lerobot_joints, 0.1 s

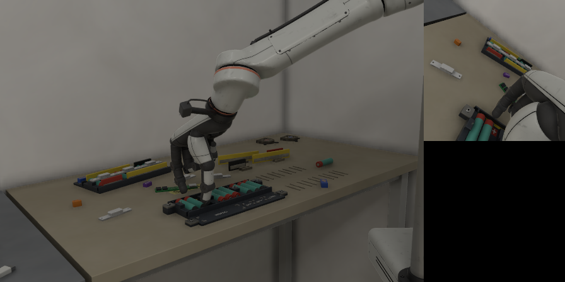R joints -90 9 109 -55 50 62, 149 582 846, 0 0 -100, 75 66 0, 42, tips 21 22 177, 21 107 178, 9 64 89, -14 60 80, -31 60 72. Torso joints 334. Base. Camera -748 472 1149, 98 7 -21, 6 -100 -3
{"j1.pos": -89.6, "j2.pos": 9.1, "j3.pos": 109.1, "j4.pos": -54.5, "j5.pos": 50.0, "j6.pos": 61.7, "grip.pos": 31, "thumb_x.pos": 21.3, "thumb_y.pos": 22.1, "thumb_z.pos": 176.8, "index_x.pos": 21.1, "index_y.pos": 107.1, "index_z.pos": 178.0, "middle_x.pos": 9.3, "middle_y.pos": 64.4, "middle_z.pos": 89.3, "ring_x.pos": -14.5, "ring_y.pos": 60.4, "ring_z.pos": 79.9, "little_x.pos": -31.2, "little_y.pos": 59.5, "little_z.pos": 72.2, "t1.pos": 333.9, "forward.pos": 0.0, "left.pos": 0.0, "turn_left.pos": 0.0}

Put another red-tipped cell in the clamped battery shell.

{"j1.pos": -89.7, "j2.pos": 7.9, "j3.pos": 107.4, "j4.pos": -53.3, "j5.pos": 52.7, "j6.pos": 58.3, "grip.pos": 36, "thumb_x.pos": 21.3, "thumb_y.pos": 16.1, "thumb_z.pos": 176.8, "index_x.pos": 21.1, "index_y.pos": 114.1, "index_z.pos": 178.0, "middle_x.pos": 9.3, "middle_y.pos": 62.4, "middle_z.pos": 95.3, "ring_x.pos": -14.5, "ring_y.pos": 59.4, "ring_z.pos": 81.9, "little_x.pos": -30.2, "little_y.pos": 57.5, "little_z.pos": 76.2, "t1.pos": 333.9, "forward.pos": 0.0, "left.pos": 0.1, "turn_left.pos": 0.0}
